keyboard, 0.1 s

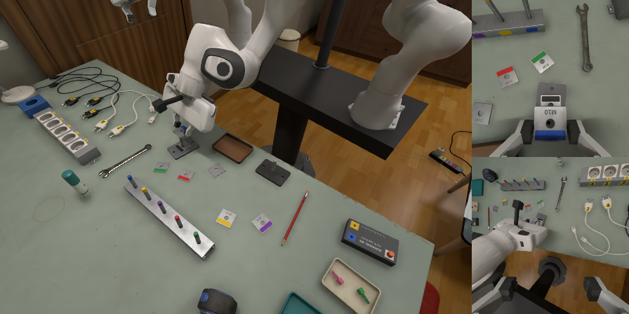R -259 209 691, 8 90 -44, -82 31 49, 80. L -165 457 511, -35 87 -35, -70 0 71, 39. Camera 539, -1 76 65, 100 1 0

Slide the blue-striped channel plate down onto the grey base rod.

L> a2 f2 s1 x10
